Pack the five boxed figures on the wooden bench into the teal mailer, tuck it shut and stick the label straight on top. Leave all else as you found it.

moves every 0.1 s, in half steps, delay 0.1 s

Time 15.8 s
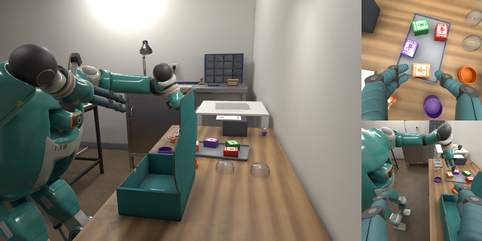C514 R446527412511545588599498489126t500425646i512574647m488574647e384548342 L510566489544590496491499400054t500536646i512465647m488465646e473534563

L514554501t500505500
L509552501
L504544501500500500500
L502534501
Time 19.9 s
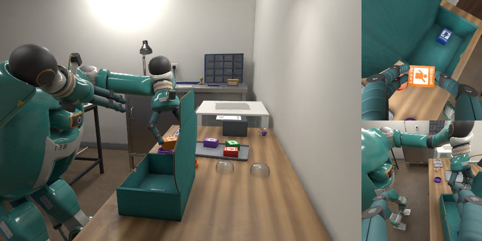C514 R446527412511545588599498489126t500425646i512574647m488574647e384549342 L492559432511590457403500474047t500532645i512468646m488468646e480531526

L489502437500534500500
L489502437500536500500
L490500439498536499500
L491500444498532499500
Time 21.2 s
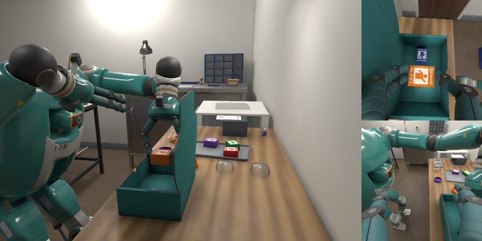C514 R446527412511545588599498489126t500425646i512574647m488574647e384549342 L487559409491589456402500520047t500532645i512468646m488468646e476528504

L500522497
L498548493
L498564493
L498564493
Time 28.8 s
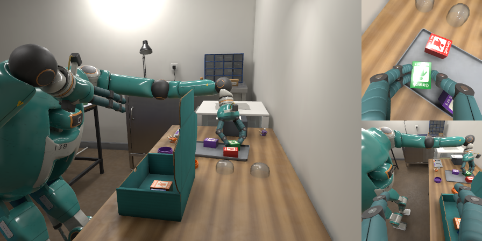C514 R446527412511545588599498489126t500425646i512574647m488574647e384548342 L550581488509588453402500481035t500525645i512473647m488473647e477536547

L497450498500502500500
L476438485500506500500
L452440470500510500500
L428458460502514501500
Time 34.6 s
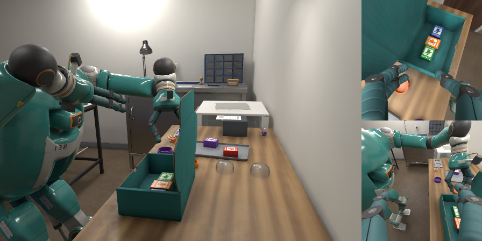C514 R446527412511545589599498489126t500425646i512574647m488574647e384549342 L492559441510588453402500478054t500536646i512465647m488465647e479534539

L519502556500464500500
L525502550500464500500
L533502546502464501500
L538504540502464501500
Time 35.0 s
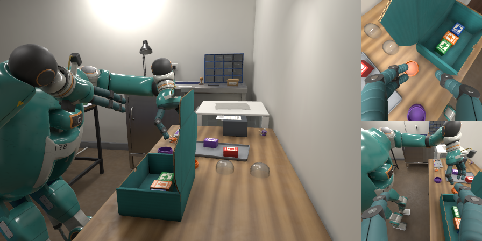C514 R446527412511545588599498489126t500425646i512574647m488574647e384549342 L498560453523588458412500452054t500536646i512465647m488465647e478533548

L544506535500464500500
L550508529500464500500
L556508526500464500500
L561508522500464500500
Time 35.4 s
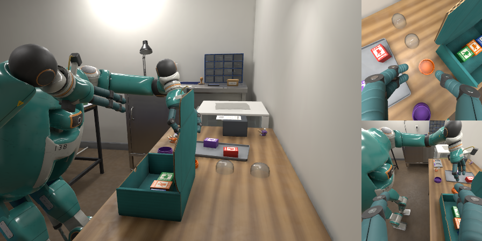C514 R446527412511545588599498489126t500425646i512574647m488574647e384549342 L509561460533588466429499430054t500536646i512465647m488465647e477533550

L562506520501464498500
L563508519501464498500
L563508519500464500500
L563508519500464500500
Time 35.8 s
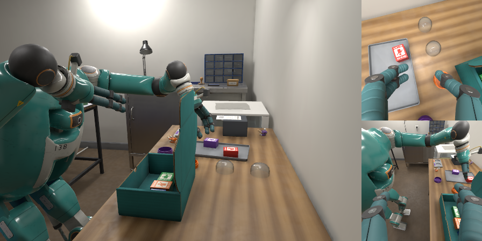C514 R446527412511545588599498489126t500425646i512574647m488574647e384549342 L524563464541588476451500413054t500536646i512465647m488465647e478532547

L563508519500464500500
L563510519500462500500
L559508518501466498500
L548506515501472498500
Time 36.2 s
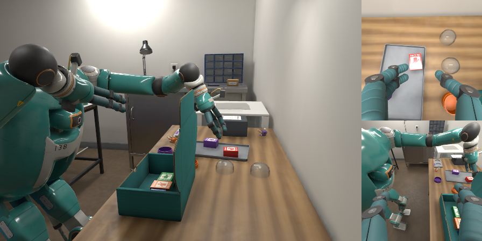C514 R446527412511545588599498489126t500425646i512574647m488574647e384549342 L537565469546588489476500403054t500536646i512465647m488465647e479531541

L532504511498482499500
L516500505498492499500
L507500500501496498500
L503500500
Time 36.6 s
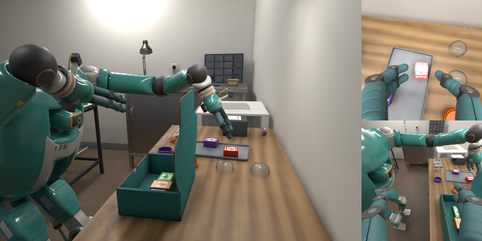C514 R446527412511545588599498489126t500425646i512574647m488574647e384549342 L542565470547588493485500401054t500536646i512465647m488465647e480531538

hold
hold
hold
L506524499
L511546498
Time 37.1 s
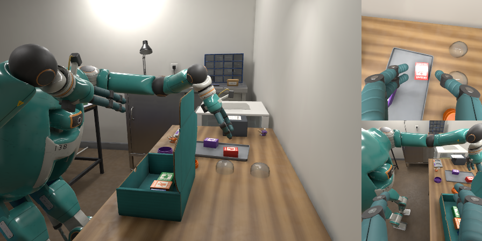C514 R446527412511545588599498489126t500425646i512574647m488574647e384549342 L543566470547588493485500401054t500536646i512465647m488465647e480532538

L511556498
L510552497
L504544498
L502532501
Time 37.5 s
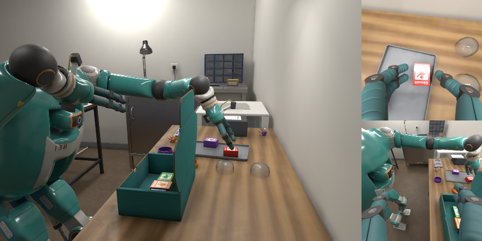C514 R446527412511545588599498489126t500425646i512574647m488574647e384549342 L545577470547588493485500401054t500536646i512465647m488465647e479537537

L500518500
L500506500
hold
hold
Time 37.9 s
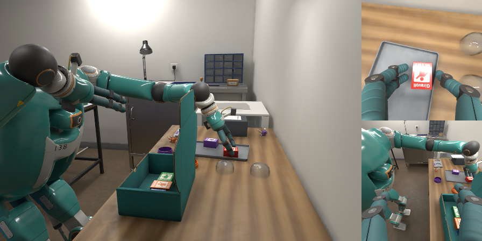C514 R446527412511545588599498489126t500425646i512574647m488574647e384549342 L545581470547588493485500401054t500536646i512465647m488465647e479538538

Lt500496500i500504500m500504500
Lt500488500i500512500m500512500
Lt500488500i500512500m500512500
Lt500488500i500512500m500512500
Lt500498499i500501499m500501499
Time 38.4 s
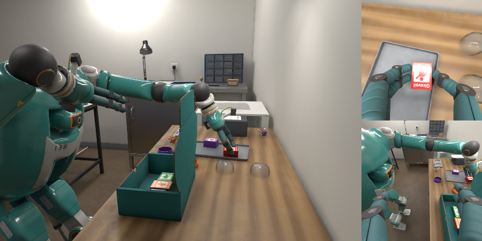C514 R446527412511545588599498489126t500425646i512574647m488574647e384549342 L545581470547588493485500401037t500527646i512474647m488474647e479538538

Lt500495497i500503498m500503498
Lt500491496i500505497m500505497
Li500506498m500506498
Li500507499m500507499
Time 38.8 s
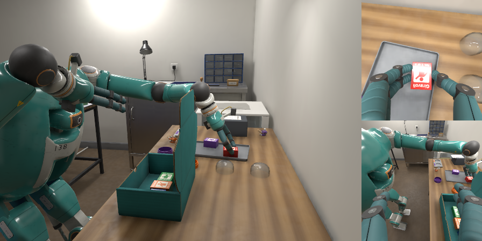C514 R446527412511545588599498489126t500425646i512574647m488574647e384549342 L545581470547588493485500401035t500526645i512474646m488474646e479538538

Lt500492498
L500496500
L500474500e501494496
L497448498
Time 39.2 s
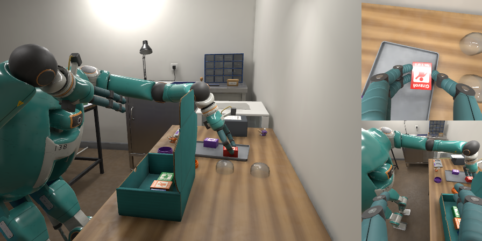C514 R446527412511545588599498489126t500425646i512574647m488574647e384548342 L545578470547588493485500401035t500526645i512474647m488474647e479537537

L478440489500510500500
L459444482500520500500
L442458475500530500500
L429476468500536500500
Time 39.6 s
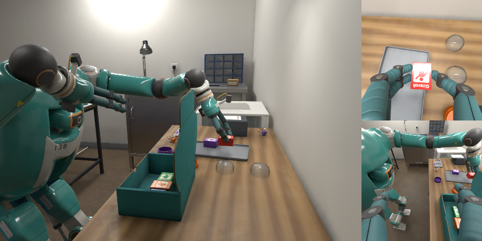C514 R446527412511545588599498489126t500425646i512574647m488574647e384548342 L537567466546588486471500404035t500526645i512474647m488474647e479533540

L425486467500536500500
L425488467500536503500
L425488467500538503500
L426488466500538500500
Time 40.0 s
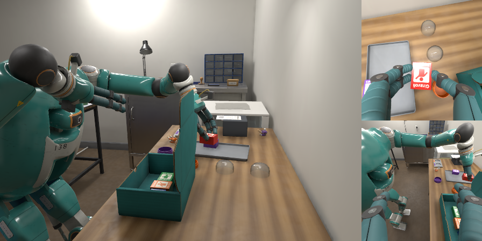C514 R446527412511545589599498489126t500425646i512574647m488574647e384548342 L520564458540588474446500416035t500526645i512474647m488474647e479533543

L428486467500538500500
L430486464500538500500
L435488457499538502500
L441490452500536503500
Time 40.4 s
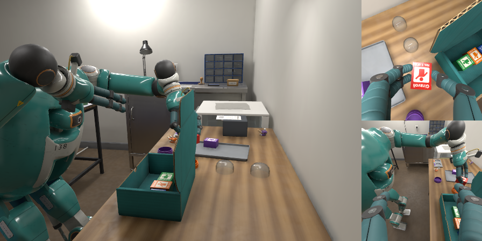C514 R446527412511545588599498489126t500425646i512574647m488574647e384548342 L504561450531588464424500435035t500526645i512474647m488474647e479533542

L450492446500536500500
L456494441500538500500
L466496435500538500500
L475498430500538500500
